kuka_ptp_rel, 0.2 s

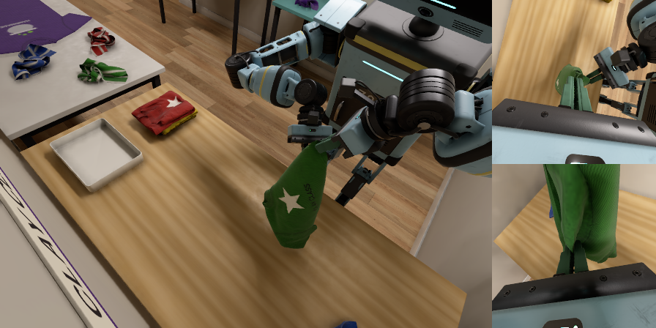R joints 80 33 -68 128 -135 71 -137, 448 -2 285, 52 55 -65, 72 -69 -1, 4. L joints 122 26 -82 84 117 -78 -25, 505 23 446, 2 -51 -86, -100 -6 1, 4. Torso joints 483. Base. Camera 922 139 844, -50 -38 -78, -69 72 10

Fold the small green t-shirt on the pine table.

R: PTP_REL {A1 0.02, A2 0.00, A3 0.01, A4 -0.19, A5 0.09, A6 -0.11, A7 -0.14}
R: GRIP(0.9)
L: PTP_REL {A1 -0.04, A2 0.00, A3 0.00, A4 -0.09, A5 0.01, A6 -0.02, A7 -0.10}
L: GRIP(0.0)
SET_base({forward 0.5, left -30.9, turn_left 0.11})
